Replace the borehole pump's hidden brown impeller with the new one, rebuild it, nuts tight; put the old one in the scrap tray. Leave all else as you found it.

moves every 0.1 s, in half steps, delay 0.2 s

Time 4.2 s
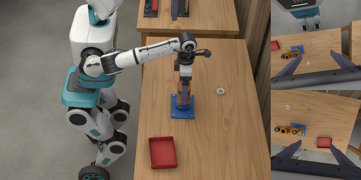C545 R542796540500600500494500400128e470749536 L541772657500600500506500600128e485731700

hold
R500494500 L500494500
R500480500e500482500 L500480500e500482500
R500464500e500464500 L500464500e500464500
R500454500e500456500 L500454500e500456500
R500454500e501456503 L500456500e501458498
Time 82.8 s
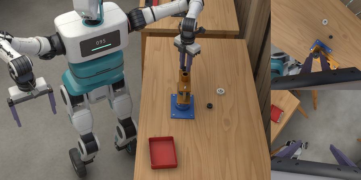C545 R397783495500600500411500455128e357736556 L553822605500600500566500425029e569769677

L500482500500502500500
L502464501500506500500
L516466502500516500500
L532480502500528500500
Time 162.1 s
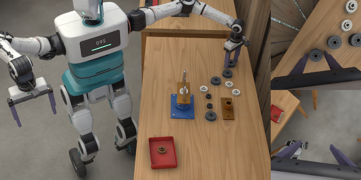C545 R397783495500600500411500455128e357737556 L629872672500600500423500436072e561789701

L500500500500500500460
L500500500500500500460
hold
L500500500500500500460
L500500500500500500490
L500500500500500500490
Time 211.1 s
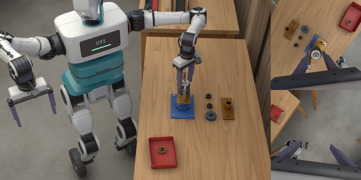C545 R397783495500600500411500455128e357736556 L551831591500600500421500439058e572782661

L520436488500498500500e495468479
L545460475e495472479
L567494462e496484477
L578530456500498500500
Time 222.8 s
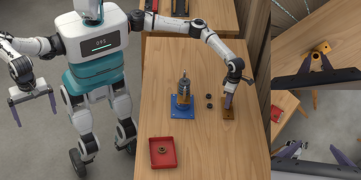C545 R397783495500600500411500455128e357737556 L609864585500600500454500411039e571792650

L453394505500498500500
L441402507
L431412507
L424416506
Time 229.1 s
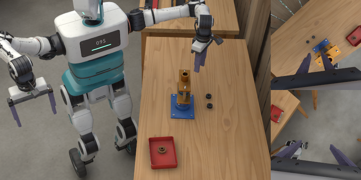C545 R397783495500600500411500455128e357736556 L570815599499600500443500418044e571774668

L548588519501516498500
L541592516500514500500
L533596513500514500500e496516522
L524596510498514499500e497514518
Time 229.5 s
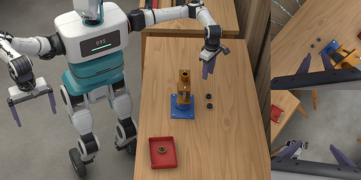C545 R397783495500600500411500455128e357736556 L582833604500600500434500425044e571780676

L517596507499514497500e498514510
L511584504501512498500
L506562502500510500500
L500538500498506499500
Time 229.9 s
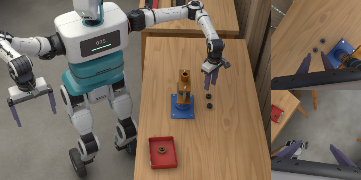C545 R397783495500600500411500455128e357737556 L587855606500600501426500433044e570784679

L498516499
hold
hold
L500512500
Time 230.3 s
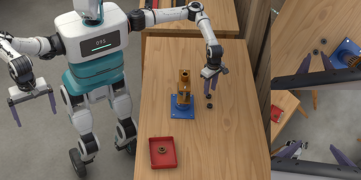C545 R397783495500600500411500455128e357736556 L588862606500600500424500436044e570785679

L502524501
L501534503
L499540502
L499536502
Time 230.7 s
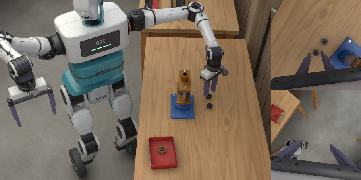C545 R397783495500600500411500455128e357736556 L588865606500600500424500435044e570786678

L500524500
L500512500
L500504500
hold
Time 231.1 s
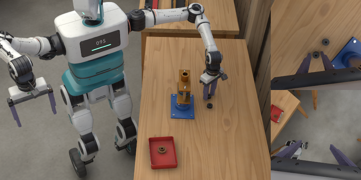C545 R397783495500600500411500455128e357736556 L588872606500600500424500435044e571787678

L500500500500500500460
L500500500500500500460
L500500500500500500460
hold
L500500500500500500460
L500500500500500500490
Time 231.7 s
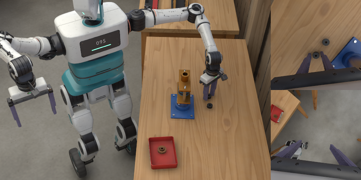C545 R397783495500600500411500455128e357736556 L588872606500600500424500435031e571787677

L500500500500500500490
L500500500500500500490
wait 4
L500480500500496500500
L500458500500490500500
L498446499500480500500
L494444500500468500500
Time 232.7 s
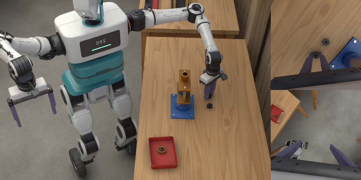C545 R397783495500600500411500455128e357737556 L588871606500600500424500435029e570787678

L491442501500462500500
L489442500502462501500
L486442499501464503500
L483444500499464502500
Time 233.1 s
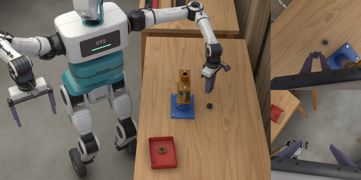C545 R397783495500600500411500455128e357736556 L587858606501600500440500420029e570785680

L480446501500462500500
L478446500500462500500
L475446499502462501500
L473448498502462501500e500486496
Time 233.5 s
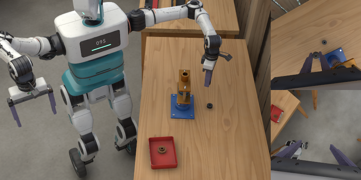C545 R397783495500600500411500455128e357736556 L583846606500600499465500406029e570784680

L470450499502464501500e500482494
L468450500500464500500
L468452500500462500500
L467452497499462502500
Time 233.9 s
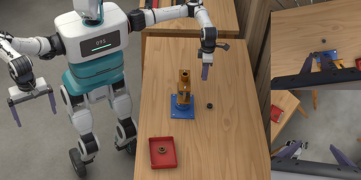C545 R397783495500600500411500455128e357736556 L577834606500600500493500400029e570781679

L465454497499462502500
L461456500502462501500
L460456499502464501500
L458460498500464500500
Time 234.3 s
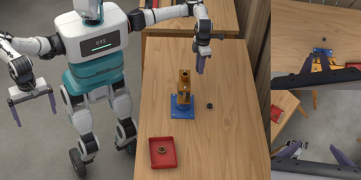C545 R397783495500600500411500455128e357736556 L570823606500600500522499402029e570778678

L453464499499462502500
L452470500499462502500
L457488500502466501500
L464508499502470501500
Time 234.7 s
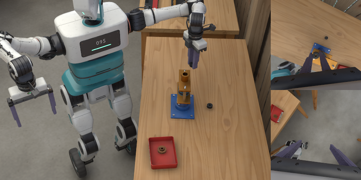C545 R397783495500600500411500455128e357736556 L560814606500600500549500413029e570775675

L479526498499480502500
L492534499
L500524500
L500506500500500500500
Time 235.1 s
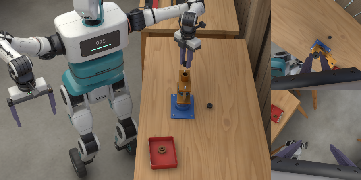C545 R396783495500600500411500455128e357736556 L553815605500600500566500425029e570775673

L500500500
hold
hold
L501508498
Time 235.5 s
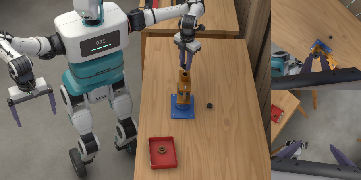C545 R396783495500600500411500455128e357736556 L552818606500600500567500425029e571776674

L503514499
L502516501
L500512500
hold
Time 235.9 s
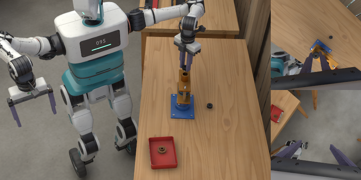C545 R397783495500600500411500455128e357736556 L553820605500600500567500425029e571776674

L500502500
hold
hold
L500508500
L500514500500506500500
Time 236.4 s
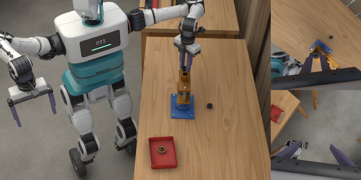C545 R397783495500600500411500455128e357736556 L553821605500600500567500425029e571777675

L500510500500544500500
L503504499500582500500e499498502
L503504499500600500500
L500504500500604500500
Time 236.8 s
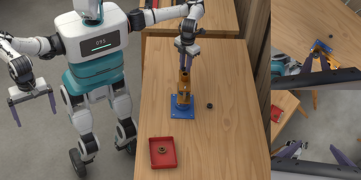C545 R396783495500600500411500455128e357736556 L553823605500600500556500417029e571777675

L500504500500604500500
L500504500500604500500
L502504501500604500500e499500502
L502504501500604500500
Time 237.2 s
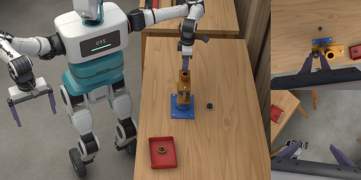C545 R396783495500600500411500455128e357737556 L553823605500600500483500401029e571777675

L502504501500604500500
L502504501500606500500
L502504501500606500500
L502504501500604500500e499498502
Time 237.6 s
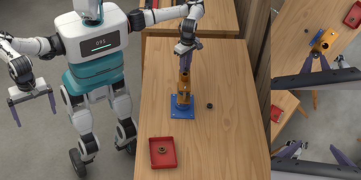C545 R396783495500600500411500455128e357737556 L553823605500600500419500442029e571778675

L502504501500604500500
L502504501500604500500
L502504501500604500500
L502504501500604500500
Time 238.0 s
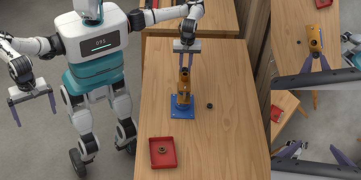C545 R396783495500600500411500455128e357736556 L553823605500600500401500517029e571778675

L502502501500604500500
L503502499500604500500e499496502
L503502499500604500500
L503502499500604500500
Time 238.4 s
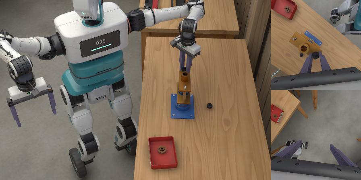C545 R396783495500600500411500455128e357737556 L553823605500600500442500581029e571779675

L502502501500604500500
L502502501500602500500
L503502499500602500500
L503502499500604500500
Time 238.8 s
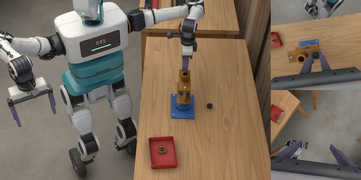C545 R396783495500600500411500455128e357737556 L553823605500600500517500599029e571779675

L503502499500604500500e500500500
L503502499500602500500
L503502499500602500500
L503502499500596500510
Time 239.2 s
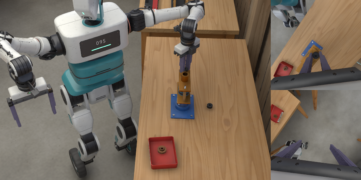C545 R396783495500600500411500455128e357737556 L553823605500600500581500558029e571779674

L503502499500560500500
L503502499500522500500
hold
L500500500
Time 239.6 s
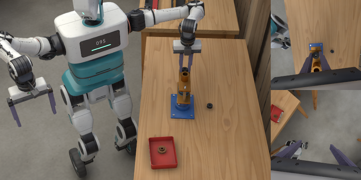C545 R396783495500600500411500455128e357737556 L553823605500600500600500498029e571780674

hold
hold
hold
L500500500500454500500e499496502
L500500500500408500500
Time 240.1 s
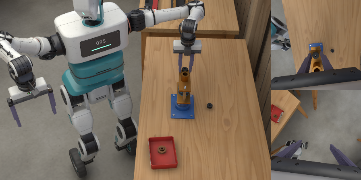C545 R397783495500600500411500455128e357737556 L553823605500600500600500496039e571780674

L500500500500394500500
L500502500500394500500
L500500500500392500500e499496502
L500500500500392500500
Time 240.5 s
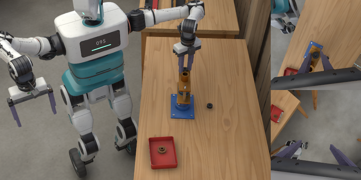C545 R397783495500600500411500455128e357737556 L553823605500600500583500556039e571780674

L500500500500392500500
L500500500498392499500
L500500500498392499500e498492506
L500500500499392502500
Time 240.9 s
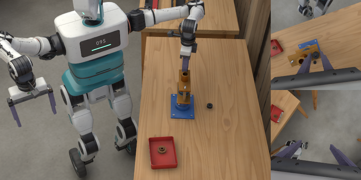C545 R397783495500600500411500455128e357737556 L553823605500600500515500599039e571779674

L500500500499392502500
L500500500500394500500
L500500500500394500500
L498500499500392500500
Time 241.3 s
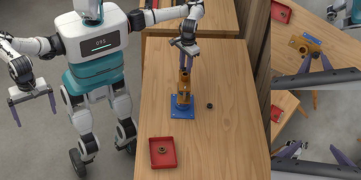C545 R397783495500600500411500455128e357737556 L553823605500600500438500578039e571778675

L500500500500392500500
L500500500500392500500e499494502
L500500500500392500500
L500500500500394500500
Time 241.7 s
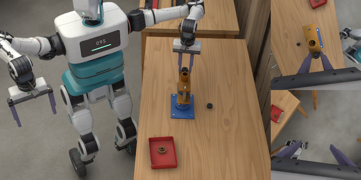C545 R397783495500600500411500455128e357737556 L553823605500600500400500509039e571779675

L500500500500394500500
L500500500500392500500
L500500500500392500500
L500500500500392500500e499492504
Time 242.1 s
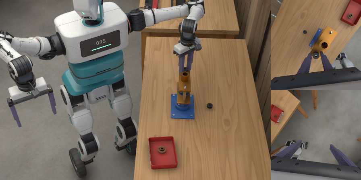C545 R397783495500600500411500455128e357736556 L553823605500600500425500434039e571778675

L500500500500392500500
L500500500500392500500
L500500500500394500500
L500500500500394500500
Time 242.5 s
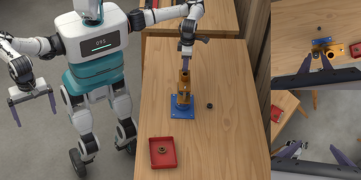C545 R396783495500600500411500455128e357737556 L553823605500600500498500400039e570777675

L500500500500392500500
L500500500500400500500
L500500500500438500500
L500500500500478500500
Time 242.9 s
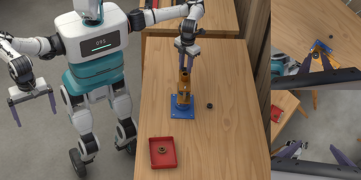C545 R397783495500600500411500455128e357737556 L553823605500600500571500429039e570777675

hold
L500500500500500500461
hold
hold
hold
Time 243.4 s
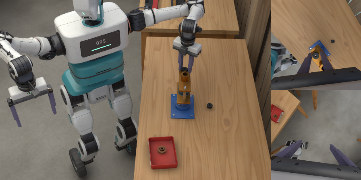C545 R397783495500600500411500455128e357737556 L553823605500600500582500443039e571777675

hold
hold
L501500498500508500500
L501500498500546500500e499494502
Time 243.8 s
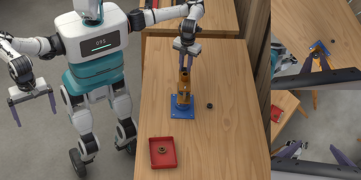C545 R396783495500600500411500455128e357737556 L553823605500600500582500443029e570777675

L501500498500586500500
L501500498500604500500
L501500498500608500500
L500500500500608500500
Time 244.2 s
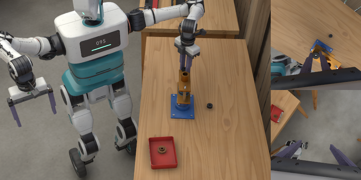C545 R396783495500600500411500455128e357737556 L553823605500600500551500414029e570777675

L500500500500608500500
L500500500500608500500e499496502
L500500500500608500500
L500500500500608500500
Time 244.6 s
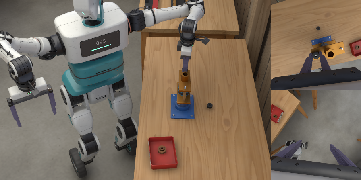C545 R397783495500600500411500455128e357737556 L553823605500600500472500404029e571778675

L500500500500608500500
L500498500500608500500
L502498501500608500500
L502498501500606500500
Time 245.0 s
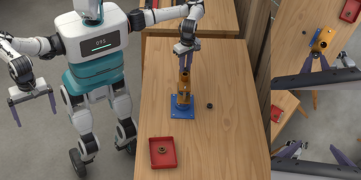C545 R397783495500600500411500455128e357736556 L553823605500600500411500455029e571778675

L502498501500606500500e499496502
L502498501500608500500
L502498501500608500500
L502498501500608500500
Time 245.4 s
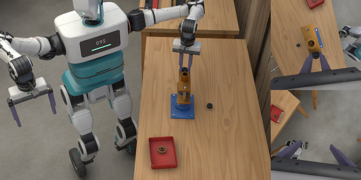C545 R396783495500600500411500455128e357736556 L553824605500600500406500534029e571778675

L502498501500608500500
L502498501500608500500
L502498501500606500500
L503498499500606500500e499494502
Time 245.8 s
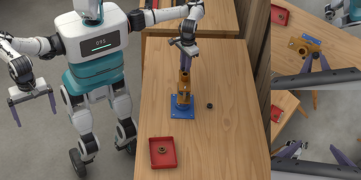C545 R396783495500600500411500455128e357736556 L552824605500600500461500592029e571779675

L503498499500608500500
L503498499500608500500
L503498499500608500500
L503498499498608499500
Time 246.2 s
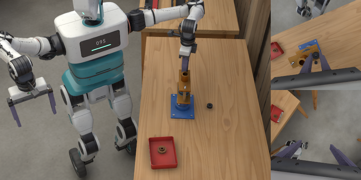C545 R396783495500600500411500455128e357737556 L552824605500600500540500592029e571779675

L503498499500608500500
L503498499500608500500
L503498499498600499510
L501498498500562500500e499492502
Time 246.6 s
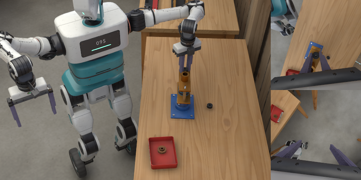C545 R397783495500600500411500455128e357737556 L553824605500600501594500533029e571780674

hold
hold
hold
hold
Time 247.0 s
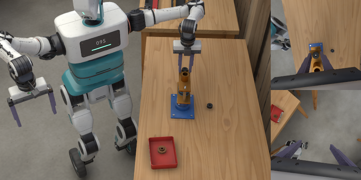C545 R397783495500600500411500455128e357736556 L553823605500600500600500496039e571779674

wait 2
L500500500500456500500
L500500500500410500500
L500500500500394500500
L500500500500392500500
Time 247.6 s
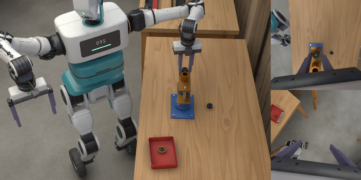C545 R397783495500600500411500455128e357736556 L553823605500600500598500519039e571779674

L500500500500392500500
L502500501498392499500
L502500501498392499500
L500500500500392500500e499494502
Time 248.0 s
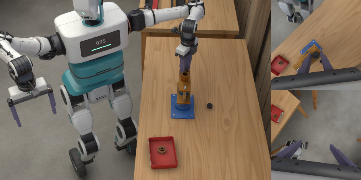C545 R397783495500600500411500455128e357736556 L553823605500600500553500585039e571779674

L498500499499392502500
L498498499499394502500
L500500500500394500500
L500500500500392500500
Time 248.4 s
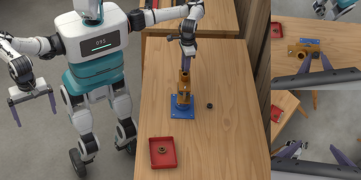C545 R397783495500600500411500455128e357736556 L553823605500600500474500597039e571779675

L500500500500392500500
L500500500500392500500e499492504
L500500500500392500500
L500498500500392500500
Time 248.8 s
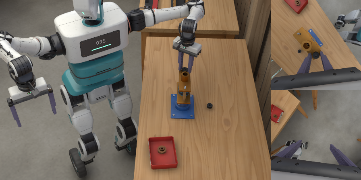C545 R397783495500600500411500455128e357736556 L553823605500600500412500548039e571779675

L500500500500394500500
L500500500500394500500
L500500500500392500500
L500500500500392500500
